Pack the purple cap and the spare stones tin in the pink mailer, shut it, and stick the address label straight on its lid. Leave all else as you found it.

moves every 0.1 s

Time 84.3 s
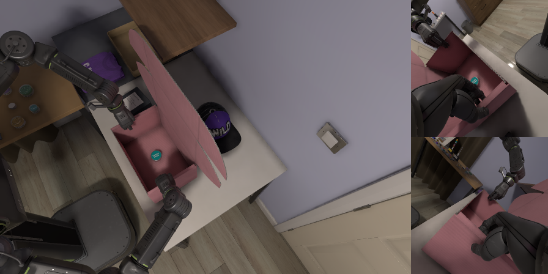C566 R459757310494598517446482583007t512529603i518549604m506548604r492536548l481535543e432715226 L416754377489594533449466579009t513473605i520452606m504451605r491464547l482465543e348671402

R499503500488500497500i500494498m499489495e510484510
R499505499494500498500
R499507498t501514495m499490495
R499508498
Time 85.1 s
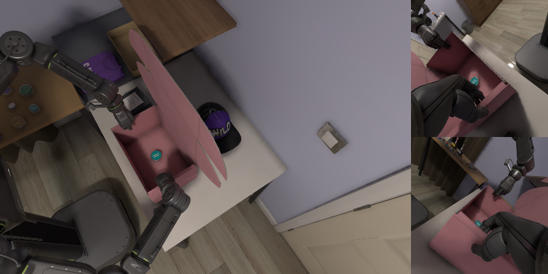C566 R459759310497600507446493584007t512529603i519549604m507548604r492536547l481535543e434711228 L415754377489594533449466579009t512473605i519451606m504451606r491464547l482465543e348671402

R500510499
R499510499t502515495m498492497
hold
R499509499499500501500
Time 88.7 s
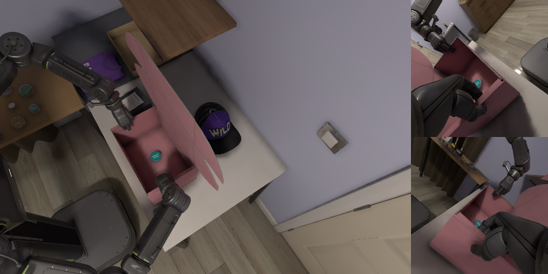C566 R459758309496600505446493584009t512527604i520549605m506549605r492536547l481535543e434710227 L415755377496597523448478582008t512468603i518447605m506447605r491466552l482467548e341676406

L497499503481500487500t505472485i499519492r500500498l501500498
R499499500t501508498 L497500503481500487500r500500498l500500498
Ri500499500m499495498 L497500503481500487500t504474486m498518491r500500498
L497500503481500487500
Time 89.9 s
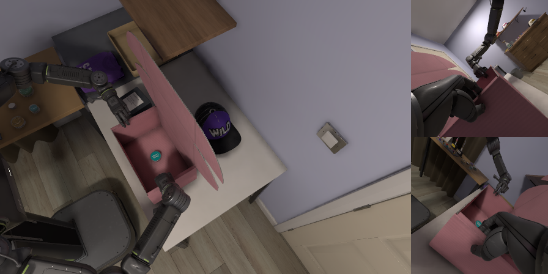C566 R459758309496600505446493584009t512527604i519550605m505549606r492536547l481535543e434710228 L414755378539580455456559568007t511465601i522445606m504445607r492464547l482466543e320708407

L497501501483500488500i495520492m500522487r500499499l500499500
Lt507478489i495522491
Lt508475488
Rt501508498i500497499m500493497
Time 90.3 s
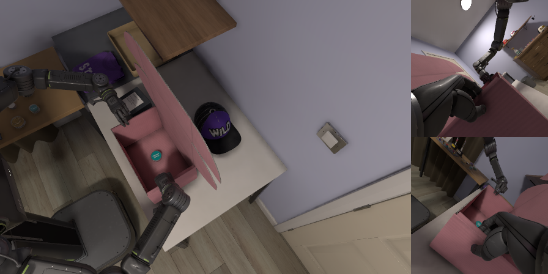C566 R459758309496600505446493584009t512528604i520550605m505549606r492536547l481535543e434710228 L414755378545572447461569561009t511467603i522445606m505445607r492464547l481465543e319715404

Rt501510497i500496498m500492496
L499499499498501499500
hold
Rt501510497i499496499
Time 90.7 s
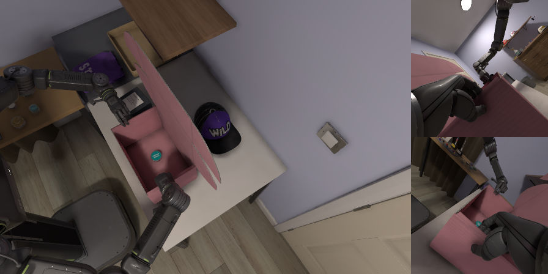C566 R459758309496600505446493584009t512528604i520550605m506549605r492536547l481535543e434710228 L414755378545572447461569561009t511467603i522446606m505446607r492464547l481465543e319715404

Rt501512496i499495499m499491496
Lt504486495i497511497m499511495e501507496
Lt501500500i500501500m500500501
Rt501511496 Lt500501500i500499500m500499500
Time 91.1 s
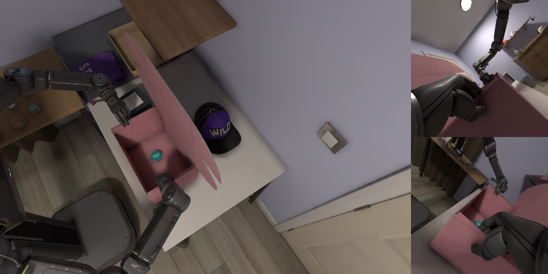C566 R459758309496600505446494584009t512528604i520550605m506549605r492536547l481535543e434710228 L414755378545571446462570561012t511468603i522443606m505443608r492464547l481465543e319716403

Rt501508498i499497499m499492497 Lt500502500i500499499m500499499
Rt501506498i499498499m499494497 Lt500502500i500500499m500500498
Ri499499499 Lt500503500i500500499m500500498
Lt501512501i499495499m500496498r500501503l501502502
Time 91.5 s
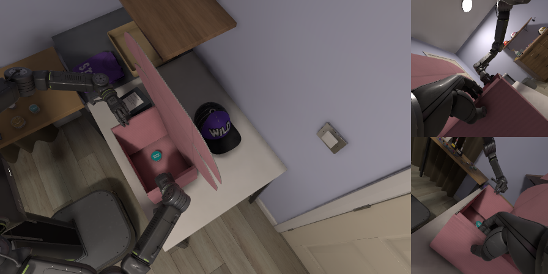C566 R459758309496600505446494584009t512527604i519550605m506549605r492536547l481535543e434710228 L414755378545571445462571560017t511470603i522441606m505440607r492464547l481465543e319717403

Ri500499500 Lt502516501i499493499m500495497l500501502
Rt501510497i500498500m499493497 Lt503516501i498494500r500502506l500502505
Rt501511497i500497500 Lt501507501i499499501m500499500r500500503l500500503
Ri500497499 Lt500500501i499503501r500500503l500500502
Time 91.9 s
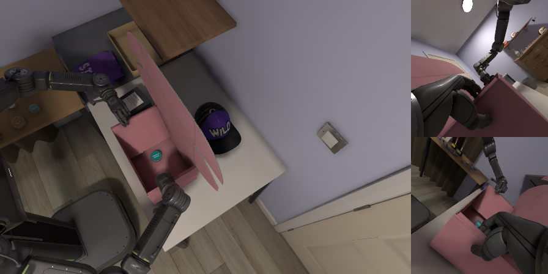C566 R459758309496600505446494584009t512528604i519550605m505549605r492536547l481535543e434710228 L414755378545570445462571560038t513487604i520435606m505436605r492465552l482466547e319717403

Rm500492497 Li500503500r500500502l500500501e501504498
Rt501510497 L499499500m500501500l500500501
Rt501509497m500493496 L499498500r500501503l501501503e500506496
Rt501508498i500498500m499493497 L498496501503497498500e493506497
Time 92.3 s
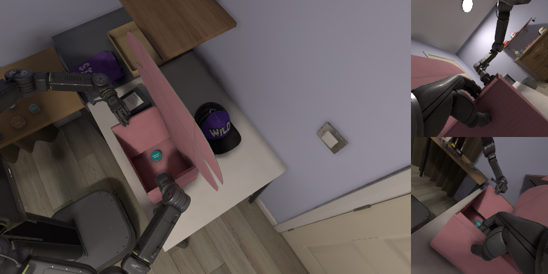C566 R459758309496600505446494584009t512527604i520549605m506549605r492536547l481535543e434710228 L414755378545570445462571560034t513484605i520437605m505437605r492466555l482467549e319718402

Rt501507498m499494497 L496493503508492494500l500500501e480506498
Ri500499500 L494489505513486491500e468506498
Rt501507498 L492486506516483489500e461503498
Rt501506498 L486485501517484489500l501500500e458497499
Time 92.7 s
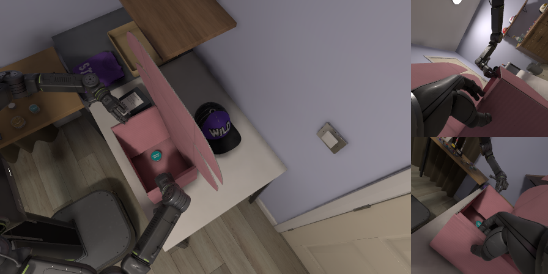C566 R459758309496600505446493584009t512527604i520550605m505549606r492536547l481535543e434710228 L413751380560572465459565564034t513484605i520437605m505437605r492466556l482467550e309719402

Rm500495497r500499501l501500501 L477486493516487490500
Rm500495498 L471490485516489491500
Rl501499501 L468496482518489491500
Rt501508498i499498499 L469500481520488490500
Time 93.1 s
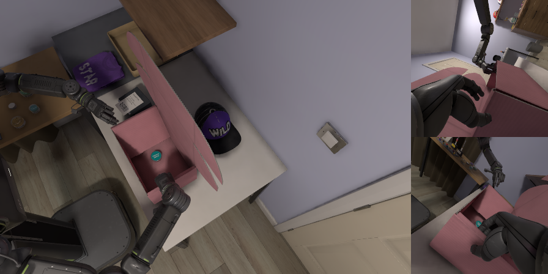C566 R459758309496600505446493584010t512527604i520550605m505549606r492535548l482534544e434710228 L404749377572569490456556570034t513484605i520437605m505437605r492466556l483467550e293715402

Rm500494497 L469501482521488490500
Rl500501499 L472503483522488490500
Rr499501499 L475507484523489491500
Rt500509498 L479512486525491491500
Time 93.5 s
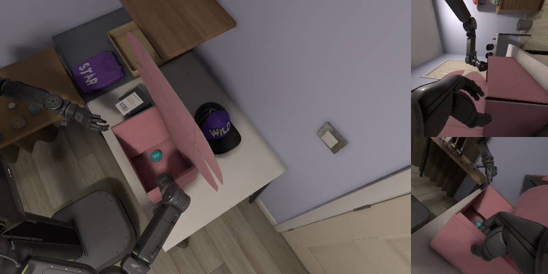C566 R459758309496600505446493584009t512527604i519549605m506548605r492535548l482535543e434710228 L395750373578561515452543576034t513484605i520437605m505437605r492466556l483467550e281712399

L483517489526492492500
L488520491526493493500e492515487
L493522494526494493500
Rt501506498i500499500 L498522497525495493500
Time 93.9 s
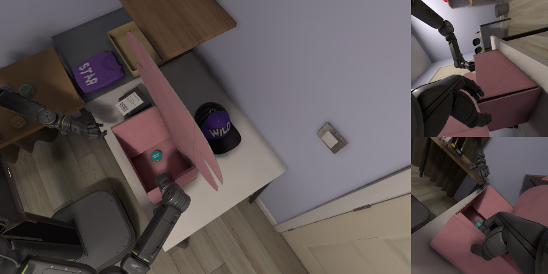C566 R459758309496600505446494584009t512527604i519550605m506549606r491536548l482535543e434710228 L391757371581542541448521583034t513484605i520437605m505437605r492466556l483467550e276716394

L502520500522496492500
Rt500505499m499495498r500499501l500499501 L503515501516498494500
L502509501509499497500
hold
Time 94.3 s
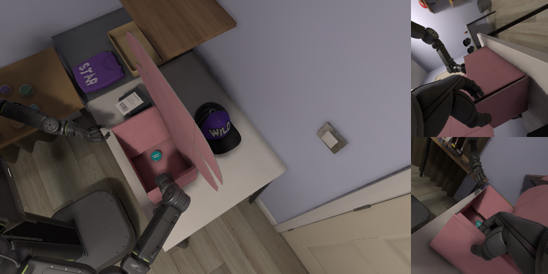C566 R459758309496600505446494584010t512527604i519550605m505549606r491535548l482534544e434710228 L392761371582528549446509584034t513484605i520437605m505437605r492466556l483467550e275725387

Rr500500501l501500501
Rt500504499
Rm500496498r500500501
Rr500500501l500499501 L501499500501500499500
L505499501503500498500
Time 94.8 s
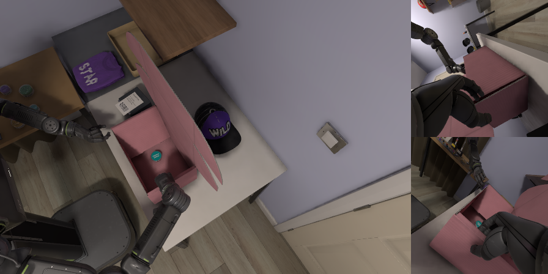C566 R459758309496600505446494584010t512526605i519550605m506549606r491535550l482534545e434710228 L393761371582527550446508584034t513484605i520437605m505437605r492466556l483467550e276725387

Rr500499501 L508499502504500497500
Rt500504499l500500501 L507500502
Rr500500501 L504500503
Rt500503499r500500501 L501499503
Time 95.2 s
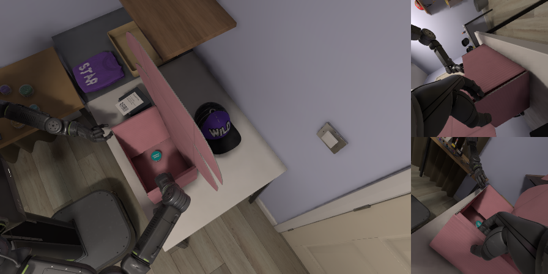C566 R459758309496600505446494584010t512526605i519550605m506549606r491535551l482534546e434710228 L395761372583524551446507584034t513484605i520437605m505437605r492466556l483467550e277728385

Ri501500500l501500501 L499499504
L497499505
Rt501505499i500499500 L500497503498502498500e491522470
L499497506495502496500m500502500
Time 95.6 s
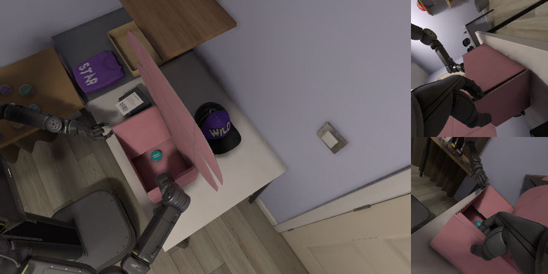C566 R459758309496600505446494584010t512526604i520550605m506549606r491534552l482533547e434710228 L395760373584524550447508585035t513484605i520437605m505436606r492466556l483467550e276730383

Rl500500499 L490503513493500496500m500503500e487551410
Rr500500499 L484505516494498497500m500502500e492535427
L485504514495498497500e497517457
L491501510m500506498
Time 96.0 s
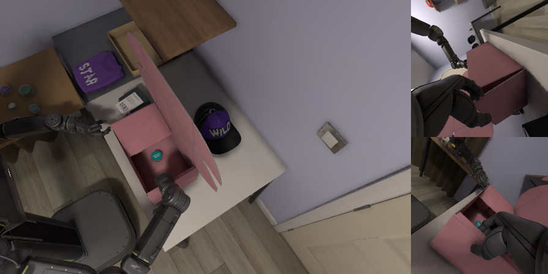C566 R459758309496600505446493584010t512527604i520550606m506549606r492534551l482533546e434710228 L392761377585524548448516584034t513484605i520437605m505437606r492466556l483467550e272743358

L496500507498499498500m500501499
Rt500503499 L498500503
Rt500503499i500499499m500496499r500500501l500500501
Rt500503499m500497499
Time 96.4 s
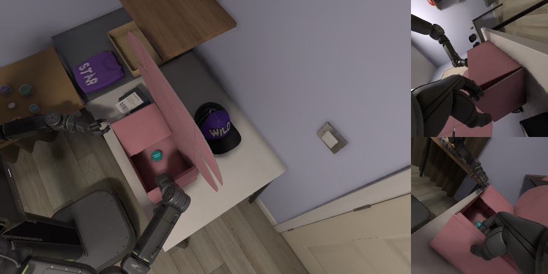C566 R459758309496600505446494584010t512526605i520550605m506549606r492534551l482533546e434710228 L391762379585524548448519583033t513484605i520437605m505438605r492466556l483467550e272744356

hold
Rt500505499m499496498
hold
Rt500506498i500498500m499495498r500500499l501500499
L500499500
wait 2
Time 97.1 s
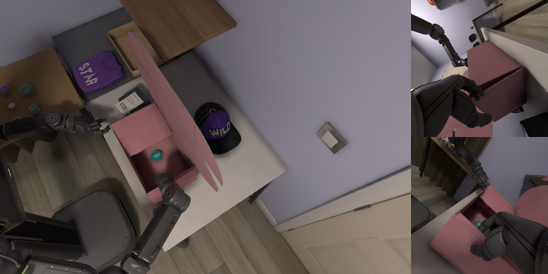C566 R459758309496600505446494584010t512526604i520549605m505548606r492534551l482533546e434710228 L391762379584524548447519583033t513484605i520437605m505438605r492466556l483467550e272744356

hold
L499499495500501500500
L500499491501502501500
L503499487
L506499487502501501500
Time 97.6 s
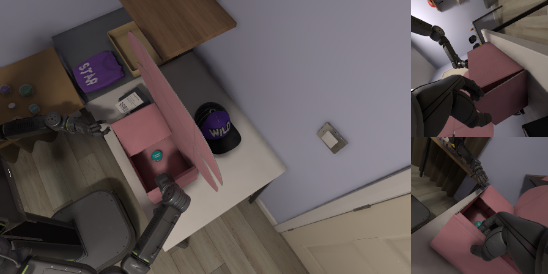C566 R459758309496600505446493584010t512526604i520549605m505548606r492534551l482533546e434710228 L392762377585524547449518584033t513484605i520437605m505438605r492466556l483467550e272744357

L509499491502500501500
L511499496
L510499503500500500500
L509499508498500499500
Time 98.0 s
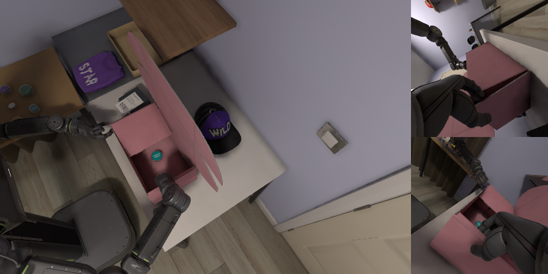C566 R459758309496600505446493584010t512526604i520549605m505548606r492534551l482533546e434710228 L395761375585524547448516584033t513484605i520437605m505438605r492466556l483467550e274744360

L506500510496500498500
L503501511496500497500
L501501510496500497500m500500501
L500501509496500497500
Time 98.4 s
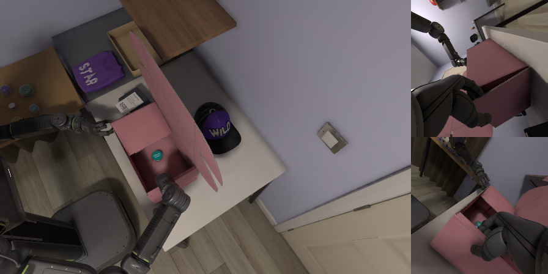C566 R459758309496600505446493584010t512526604i520549605m505548606r492534551l482533546e434710228 L397762378585524546449520584034t513484605i520437605m505437605r492466556l483467550e278746358

L499500506497500498500
hold
hold
Lm500501499
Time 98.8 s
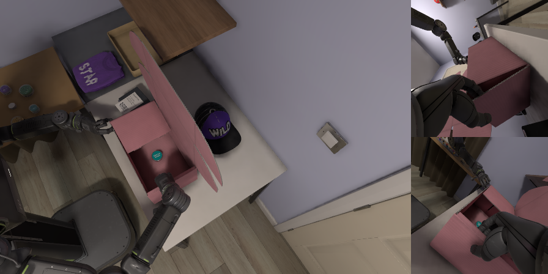C566 R459758309496600505446493584010t512527604i520549605m505548606r492534551l482533546e434710228 L397762380586523545450524583034t513484605i520437605m505437606r492466556l483467550e278747357

hold
L499500500499500499500t500496500i500503500
L499502500496499493500t500494500i500506500
L499504501493497487500t500494500
L498503500494497488500t500494500i499500500
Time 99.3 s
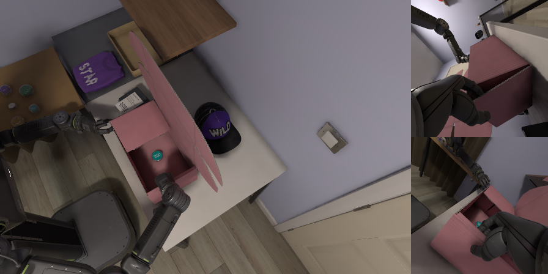C566 R459758309496600505446494584010t512526604i520549605m505548606r492534551l482533546e434710228 L397762380587520545451531581027t513479605i520441606m505438605r492466556l483467550e281750350

Lt500495500
L499500500t500495500i500498500
Lt500495500
Lt500495500
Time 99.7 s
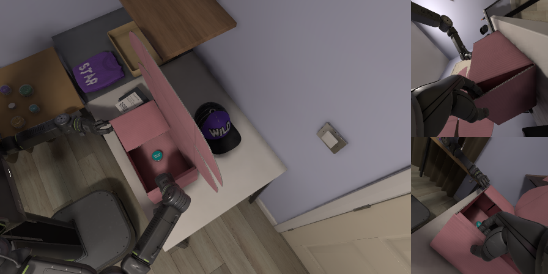C566 R459758309496600505446493584010t512526604i520549605m505548606r492534551l482533546e434710228 L397763380587516546451536579022t513473605i520439606m505438605r492466556l483467550e283752345

Lt500495500
Lt500495500
Lt500495500
Lt500494499
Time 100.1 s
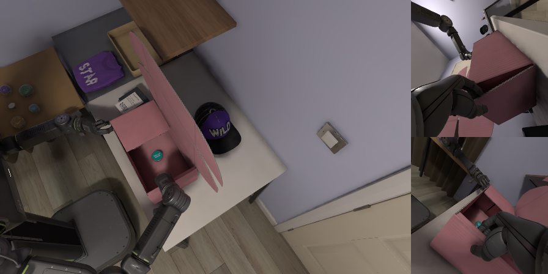C566 R459758309496600505446493584010t512526604i520549605m505548606r492534551l482533546e434710228 L397763380587516546451536579017t513468605i520439606m505438605r492466556l483467550e283752345

L498500500499500500500t500496498i500504499m500502500r500500499
L497501502497500498500t501490496i499508499m500506499r500500498l500500499e505502494
L496502505495500497500t500499500i500506500m500504500r499500500l500500501e508504490
L495504508493500495500i500499500m500504500l500500501
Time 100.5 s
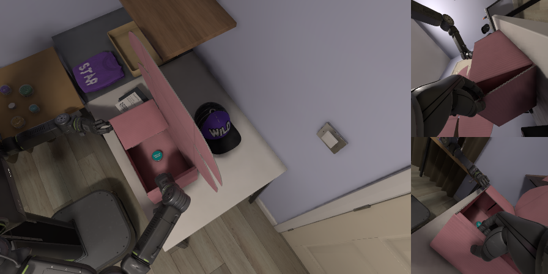C566 R459758309496600505446493584010t512526604i520549605m505548606r492534551l482533546e434710228 L397763381587516546452538579005t513460603i520444605m505441605r492466555l482467549e284753343

L493505509491500495500m500503501r500500501
L493506510490500494500m500504500
L493506510491500494500m500505500
L494505508492500495500m500505500
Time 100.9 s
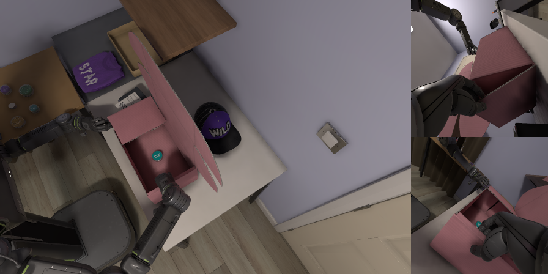C566 R459758309496600505446493584010t512526604i520549605m505548606r492534551l482533546e434710228 L395765384589515544455551574007t513463604i520441605m505446605r492466556l482467550e287754340

L495503506494500496500m500505500
Lm500505500
L498501501t500499499i500501500m500501499
Lt501490496i499505499m500504498r500500498l500500499
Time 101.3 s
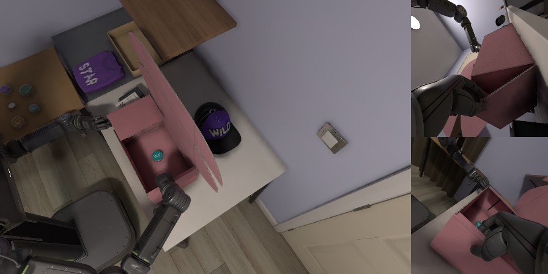C566 R459758309496600505446493584010t512526604i520549605m505548606r492534551l482533546e434710228 L394766386589514543457556571006t513464604i520441605m506450606r492466556l482467550e289754340

Lt502481492i499509498m499507496l500500498
Lt502479490i499509497m499509495r500500497
Rt501505499m500497498 Lt502482491i499506498m499510495l501500498
Rt500502500i500499500m500499500 Lm499513494r500500498l501500498
Rt500499500i500501500m500501500 Lt503484492r500500498
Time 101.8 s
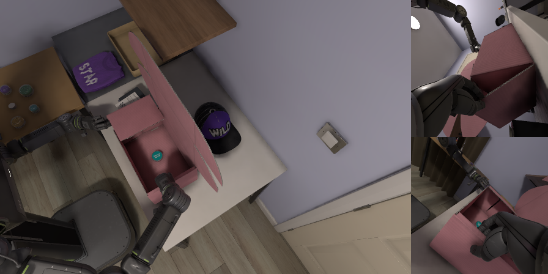C566 R459758309496600505446493584010t512526604i520549605m505548606r492534551l482533546e434710228 L394766386589514543457556571000t512459603i519448603m505449605r492466553l483467548e289754340

Rt500499500i500502500m500502500 Lr500500498l500500498
Rt500498500i500503500m500502500 Lr500500498l500500498
Rt500498500i500503500m500503500 L499499500
Rt500495500i500507500m500507500r500500501l500500501 Lr500500498l500500498
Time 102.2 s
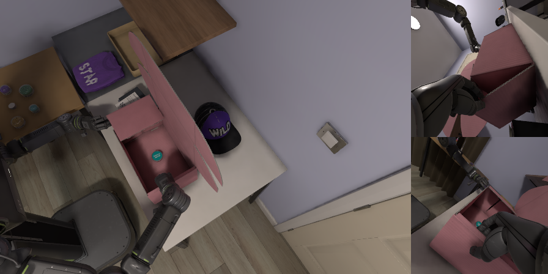C566 R459758309496600505446493584014t512524604i520551605m505550606r492534551l482533546e434710228 L394766386589514543457556571000t512459603i519448603m504449605r492466550l482467546e289754340

Rt500490500i500512500m500513500r500500502
Rt501487500i500514500m500516499r500499503l500500502
Rt501491500m500511499 Lr500499499l500499499
Rr500500502
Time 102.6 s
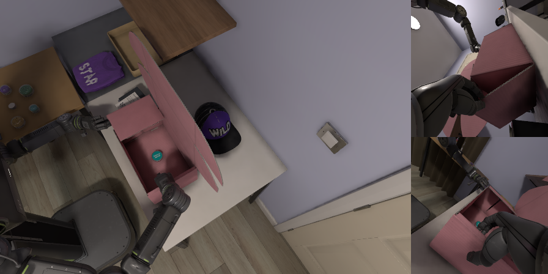C566 R459758309496600505446493584041t512512605i520566605m505566605r492534554l482533548e434710228 L394766386589514543457556571000t512459603i519448603m504449605r492466549l482467544e289754340

Rt500499500r500500502l500500501
Rl500500501
Rl500500501 Lt502484492i500504499r499499499l500499499
Rl500500501
hold
R499497500
R499483500
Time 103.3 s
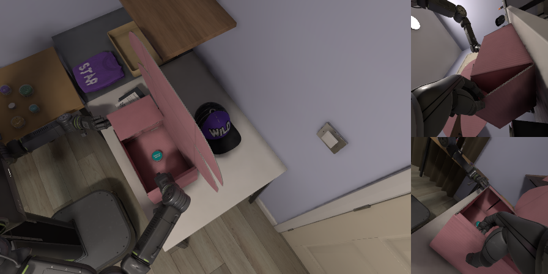C566 R459758309496600505446493584044t512511605i520567605m505567605r492534555l482533550e434710228 L394766386589514543457556571000t512459603i519449603m504449605r491465547l482465543e289754340

R499466501501500500500e506481496
R497456505504501499500e507478494
R495458513509502498500e504483493
R491474527517504496500e498504497
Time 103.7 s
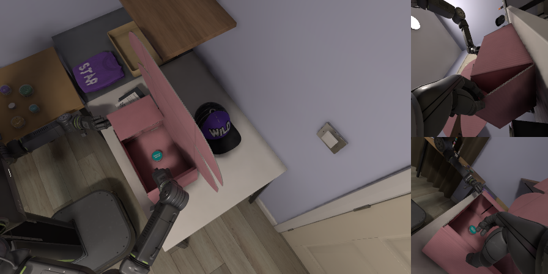C566 R459745311497600509447491584044t512511605i520567605m505567605r492534555l482533550e436704226 L394766386589514543457556571000t512459603i519449603m504449605r491465547l482465543e289755340

R489492541525506494500
R486505550530507493500
R485510552531507493500
R485515552527506497500
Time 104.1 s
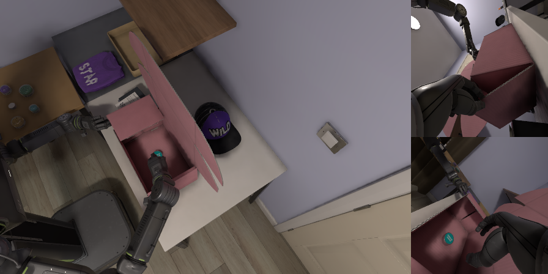C566 R455744327506592539451468581044t512511605i520567605m505567605r492534555l482533550e433712226 L394766386589514543457556571000t512459603i519449603m504449605r491465547l482465543e289754340

R484519551521503502500
R483523551516500507500
R483525551512498510500
R482527550509497511500e485526552
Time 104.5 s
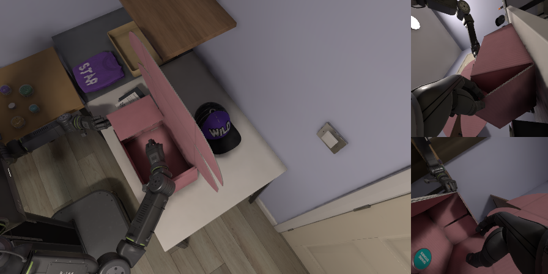C566 R450751346502581558455449573044t512511605i520567605m505567605r492534555l482533550e428725239 L394766386589514543457556571000t512459603i519449603m504449605r491465547l482465543e289754340

R481525550508497511500e484520554
R477519550506498508500e485513551
R473508548
R476486539501500502500
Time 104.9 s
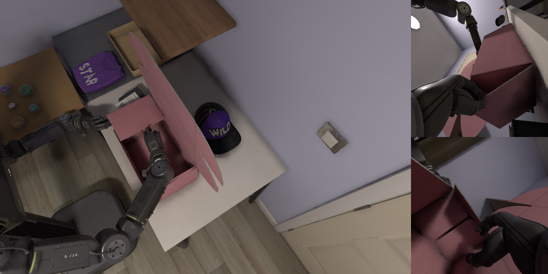C566 R443757364491576564459438567043t512511605i520567605m505566605r492534555l482533550e423730256 L394766386589515543456556571000t512460603i519449603m504450605r491465547l482465543e289754340

R480467529
R483454525m500502501
R482457526499500499500
R480477531496500497500e507479525
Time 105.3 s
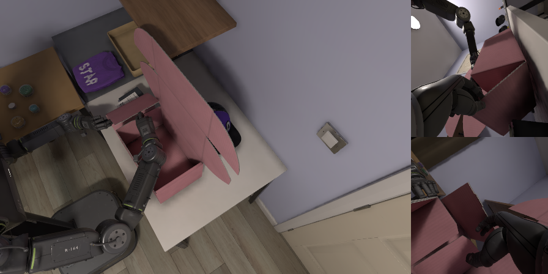C566 R437747373491576564460438568044t512511605i520567605m505568605r492534555l482533550e426725263 L394766386589514543457556571000t513460603i519448604m504451605r491465547l482465543e289754340

R480502533493500495500e502481531
R484527531491501493500m501500500e495488534 Li499505498m501510495r500499499
R491540525491502491500e488496533
R499543517494503490500e485503527
